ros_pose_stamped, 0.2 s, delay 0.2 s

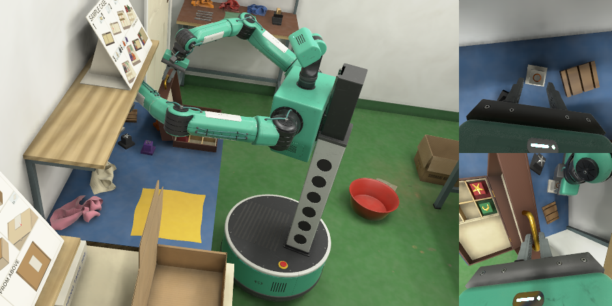R 653 96 1031, 33 11 -94, 89 29 35, 16. L 800 261 853, 28 1 -96, 4 -100 0, 50. Base. Camera -142 1690 2007, 22 -76 -61, -92 -36 13
right_pose: {position: {x: 0.6530, y: 0.0965, z: 1.0308}, orientation: {x: 0.577, y: 0.797, z: 0.144, w: 0.105}}
right_gripper: {position: 0.0158}
left_pose: {position: {x: 0.8004, y: 0.2608, z: 0.8532}, orientation: {x: -0.990, y: -0.018, z: -0.141, w: 0.004}}
left_gripper: {position: 0.0499}
base: {forward: 0.0000, left: 0.0000, turn_left: 0.000}

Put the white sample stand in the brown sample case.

right_pose: {position: {x: 0.6528, y: 0.0968, z: 1.0308}, orientation: {x: 0.577, y: 0.797, z: 0.144, w: 0.105}}
left_pose: {position: {x: 0.8006, y: 0.2586, z: 0.8535}, orientation: {x: -0.989, y: -0.022, z: -0.143, w: 0.000}}
base: {forward: -0.0001, left: 0.0000, turn_left: 0.000}
